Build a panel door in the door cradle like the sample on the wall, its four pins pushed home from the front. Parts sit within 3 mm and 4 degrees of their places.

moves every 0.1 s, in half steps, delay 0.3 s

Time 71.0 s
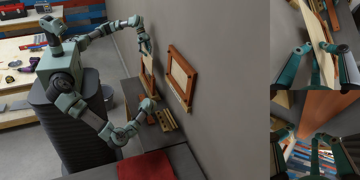C541 R504749490487577563402500479036t500438647i507504647m492504647e469701396 L517680559529583452408510462003t500519645i506502646m496502646e438653615

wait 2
L497500497
L497508497
L497522497
L496538499
L496552499
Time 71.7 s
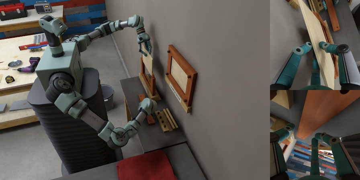C541 R504749490487577563402500479036t500438647i507504647m492504647e469701396 L517680559529583452408510462003t500519645i506502646m496502646e438653615

L496562499
L496568499501500498500
L499570497
L499570497
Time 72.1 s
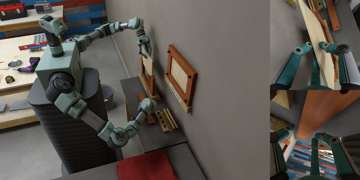C541 R504749490487577563402500479036t500438647i507504647m492504647e469701396 L517686559529583452408510462003t500519645i506502646m496502646e437657615

L498568499
L496564499
L496558499498500499500
L497546497
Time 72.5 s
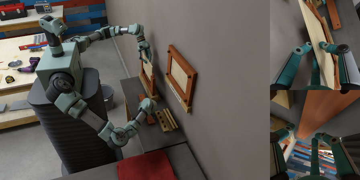C541 R504749490487577563402500479036t500438647i507504647m492504647e469701396 L517698559529583452408511462003t500519645i506502646m496502646e436662616

L498536499
L499526497
L497520497
L497514497
